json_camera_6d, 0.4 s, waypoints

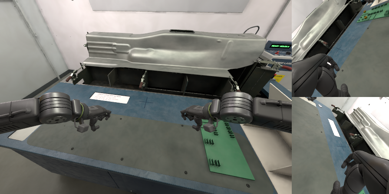R 184 115 472, 0 77 64, -51 -55 66, 22, tips 13 16 91, 13 64 92, 6 36 62, -8 34 55, -18 33 50. L -185 115 472, -1 76 64, -50 56 -67, 22, tips 14 -15 91, 14 -64 91, 5 -37 63, -8 -34 55, -18 -33 50. Base. Head 0 40. Camera 1329, 0 -76 -65
{"right": {"position": [0.184, 0.115, 0.472], "rotation": [-0.862, 0.325, -0.388, -0.507, -0.554, 0.661], "gripper": 0.022, "thumb": [0.013, 0.016, 0.091], "index": [0.013, 0.064, 0.092], "middle": [0.006, 0.036, 0.062], "ring": [-0.008, 0.034, 0.055], "little": [-0.018, 0.033, 0.050]}, "left": {"position": [-0.185, 0.115, 0.472], "rotation": [0.867, 0.327, -0.377, -0.499, 0.555, -0.665], "gripper": 0.022, "thumb": [0.014, -0.015, 0.091], "index": [0.014, -0.064, 0.091], "middle": [0.005, -0.037, 0.063], "ring": [-0.008, -0.034, 0.055], "little": [-0.018, -0.033, 0.050]}, "base": [0.000, 0.000, 0.000], "head": [0.001, 0.699]}

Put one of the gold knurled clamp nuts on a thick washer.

{"right": {"position": [0.187, 0.116, 0.468], "rotation": [-0.862, 0.324, -0.389, -0.506, -0.559, 0.657], "gripper": 0.022, "thumb": [0.013, 0.015, 0.091], "index": [0.013, 0.064, 0.092], "middle": [0.006, 0.037, 0.061], "ring": [-0.008, 0.034, 0.055], "little": [-0.018, 0.033, 0.050]}, "left": {"position": [-0.182, 0.116, 0.467], "rotation": [0.867, 0.330, -0.375, -0.499, 0.557, -0.664], "gripper": 0.022, "thumb": [0.014, -0.015, 0.091], "index": [0.014, -0.064, 0.091], "middle": [0.005, -0.037, 0.063], "ring": [-0.009, -0.034, 0.055], "little": [-0.017, -0.033, 0.050]}, "base": [0.009, 0.005, 0.006], "head": [0.003, 0.699]}
